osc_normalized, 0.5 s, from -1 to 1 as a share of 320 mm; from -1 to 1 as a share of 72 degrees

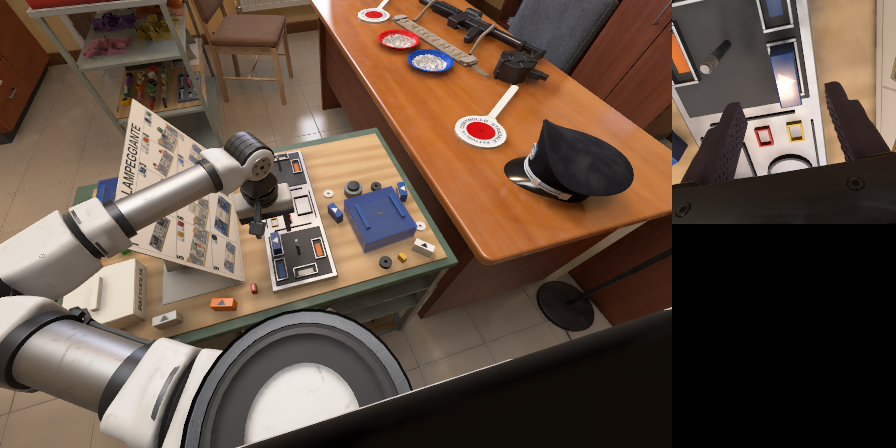R 629 29 114, 1 0 -100, -4 100 0, 59. Base. Camera 239 -18 670, 54 -15 -83, -26 -97 0

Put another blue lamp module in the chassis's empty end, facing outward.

[0.085, -0.197, 0.039, -0.001, 0.000, 0.562, -0.07, 0.000, 0.000, 0.000]
